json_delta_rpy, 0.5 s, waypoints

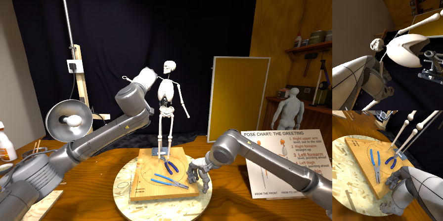R 614 -142 86, -7 -4 -100, 86 51 -8, 52, tips 13 18 134, 25 88 135, 6 84 136, -11 84 131. L 792 84 511, 96 25 -14, -26 57 -78, 18, tips 15 -32 134, 22 -67 135, 6 -65 135, -11 -66 131. Base. Head 0 15. Camera 142 -7 544, 97 0 -26, 0 -100 -1

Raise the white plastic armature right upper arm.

{"right": {"position": {"x": -5.1, "y": -2.7, "z": -24.7}, "rotation": {"roll": -2.2, "pitch": 4.0, "yaw": -0.3}, "grip": 0.35, "thumb": {"thumb_x": -0.1, "thumb_y": 0.1, "thumb_z": 0.0}, "index": {"index_x": -1.1, "index_y": -6.2, "index_z": 0.8}, "middle": {"middle_x": 0.3, "middle_y": -3.8, "middle_z": 2.5}, "ring": {"ring_x": 0.0, "ring_y": -0.1, "ring_z": 0.0}}, "left": {"position": {"x": 9.3, "y": 15.8, "z": -1.4}, "rotation": {"roll": 17.5, "pitch": 0.7, "yaw": -1.0}, "grip": 0.20, "thumb": {"thumb_x": -1.0, "thumb_y": 8.6, "thumb_z": 0.9}, "index": {"index_x": 2.6, "index_y": 11.0, "index_z": -2.5}, "middle": {"middle_x": 0.0, "middle_y": 0.1, "middle_z": 0.0}, "ring": {"ring_x": 0.0, "ring_y": -0.2, "ring_z": -0.1}}}
